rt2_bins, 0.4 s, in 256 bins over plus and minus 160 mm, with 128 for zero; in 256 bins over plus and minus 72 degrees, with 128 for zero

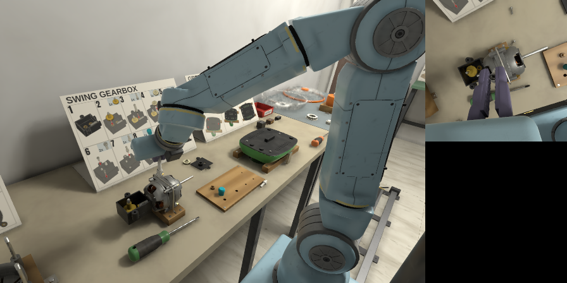R 440 153 187, 55 -12 -82, -22 -98 0, 8. Base. Camera 16 458 509, 57 -67 -47, -73 -68 7

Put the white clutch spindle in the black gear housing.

0 144 168 87 128 128 165 255 128 128 128
